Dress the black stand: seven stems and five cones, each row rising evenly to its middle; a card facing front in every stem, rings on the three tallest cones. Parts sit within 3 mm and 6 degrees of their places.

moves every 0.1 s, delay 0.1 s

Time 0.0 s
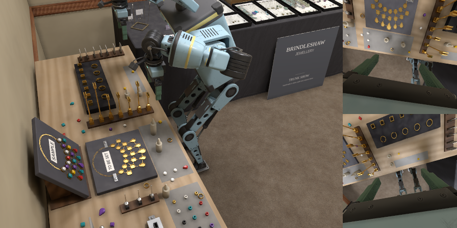C543 R444675576500600501470499595110e443636652 L486688485499600500469500595110e561649475

hold
B501502504
B503508516
B505515531
B507522546
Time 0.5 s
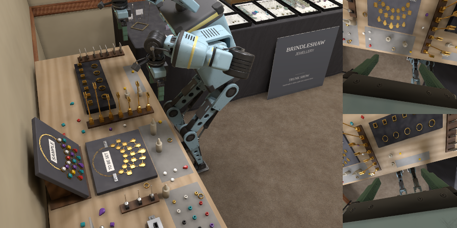C543 R445675569500600500466500594110e441636644 L492688480500600499464500593110e567649473

B509528557
B510532565
B511534568
B510533567
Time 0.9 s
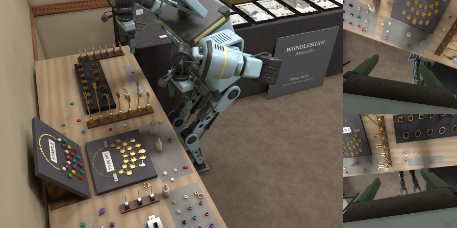C543 R457675537500600501449499586110e438636610 L519688458499600500448500585110e594649466

B510531563
B508526554
B507521543
B505514529
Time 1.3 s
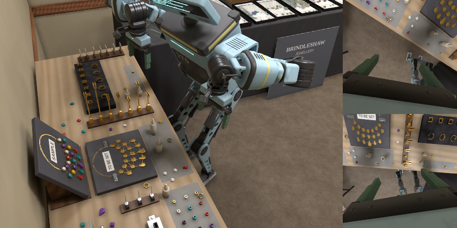C543 R472675511500600501435499576110e441636580 L546688443499600500434500575110e619649464

B502506514
hold
hold
hold
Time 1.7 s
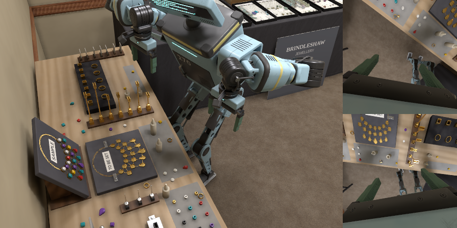C543 R474675508500600501434499575110e442636576 L550688442499600499432500574110e622649464

hold
hold
hold
hold
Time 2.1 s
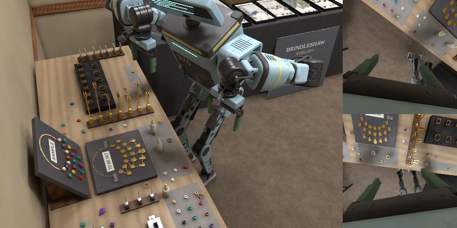C543 R474675508500600501433499575110e442636576 L550688442500600500432500574110e622649464

R488503500500502500460
R475507500500504500460
R461511500500507500460
R453514500500509500460
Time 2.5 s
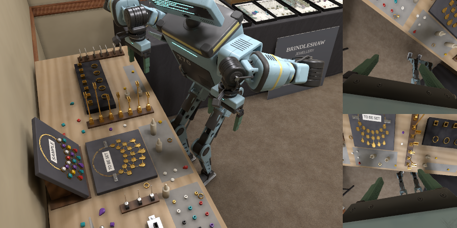C543 R467677508500600501437499577086e440637577 L550688442500600500432500574110e622649464

R450515500500510500461
R450514499499510500500
R450514499499510500500e488510509
R450514500500510500500e490510508
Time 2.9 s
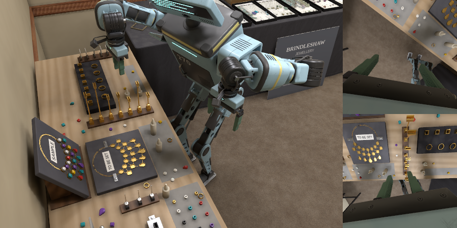C543 R443684508501600500451500587040e431644583 L550688442500600500432500574110e622649464

R450514500500510500500e492510504
R450514500500510501500
R457514500500507501500
R467514500500504500500
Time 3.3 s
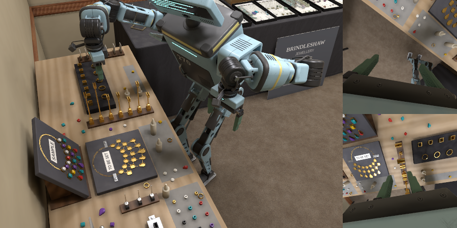C543 R422690508500600500463500593040e428649583 L550688442500600500432500574110e622649464

R481514500
R493515500499501501500
R499511499
R500507500
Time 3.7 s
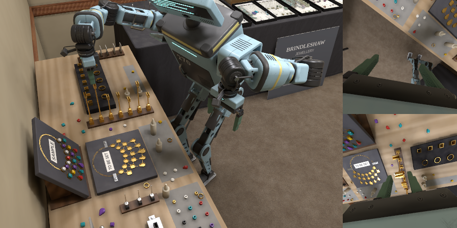C543 R417696508500600500464500593040e426652584 L550688442500600499432500574110e622649464

hold
R500501500
hold
hold
R504508499501500499500
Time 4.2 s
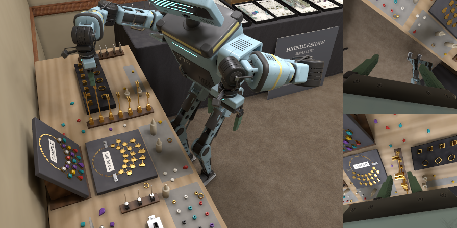C543 R417697508500600500465500593040e426652584 L550688442500600500432500574110e622649464

R507517499502500499500
R505519499502500499500
R501515500
R500509500
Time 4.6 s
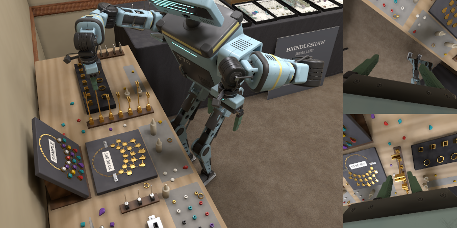C543 R419704507501600502464499593040e425656583 L550688442500600500432500574110e622649464

hold
hold
R500500500500500500460
hold
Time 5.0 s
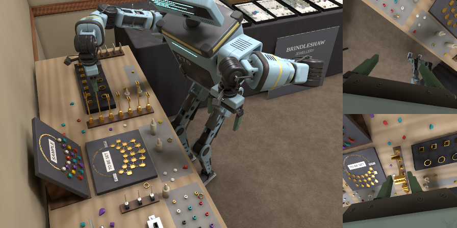C543 R419705507501600502465499593040e425656583 L550688442500600499432500574110e622649464

hold
hold
hold
hold
R500488500
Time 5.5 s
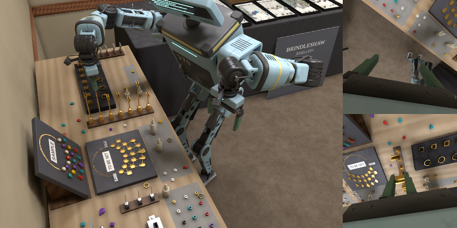C543 R419705507501600502465499594024e425656583 L550688442500600500432500574110e622649464

R499476503
R495471511
R490475522
R484482534e490489533
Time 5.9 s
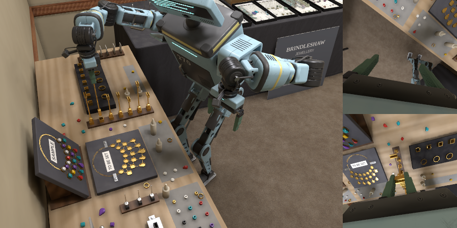C543 R417694512501600502465499593024e425652587 L550688442500600500432500574110e622649464

R479489543499500501500
R477493547
R478495548
R477495547
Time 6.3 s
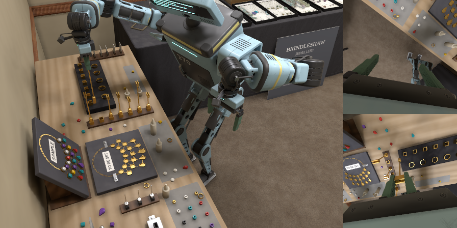C543 R408691529500600501464500593024e420650601 L550688442500600500432500574110e622649464

R477495547500500501500
R478495547e497502543
R478495547e499503541
R478496547500500501500e500506539
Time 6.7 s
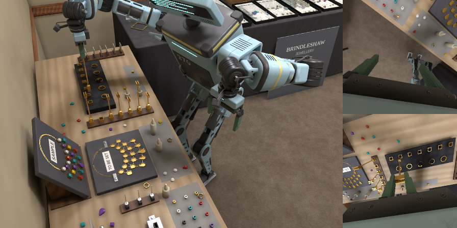C543 R397688552499600500464500593024e417652624 L550688442500600500432500574110e622649464

R477496546e502507538
R479496544
R481497540499500500500
R486505528
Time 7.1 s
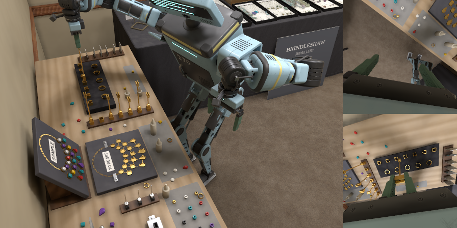C543 R388687571499600499464500593024e418655639 L550688442499600500432500574110e622649464

R492511516
R497512506
R499508501
R500505500
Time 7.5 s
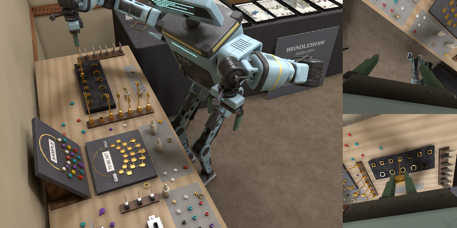C543 R386691575498600499464500593024e418658643 L550688442500600500432500574110e622649464

R500504500
R500504500
R500503500
hold
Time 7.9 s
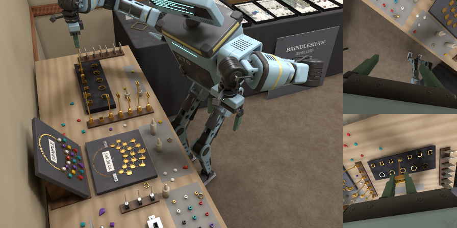C543 R386693575499600499464500593024e417659643 L550688442500600500432500574110e622649464

hold
hold
R501505500501500500500
R501510499502500500500
R499512499502500500500
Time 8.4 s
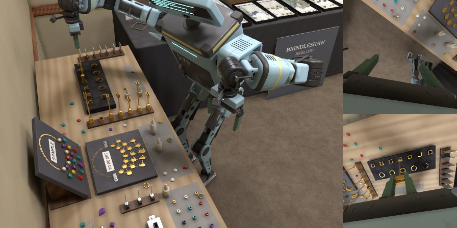C543 R386694575499600500464499593024e417660643 L550688442500600499432500574110e622649464

R498512499
R498511500
R499510500
hold
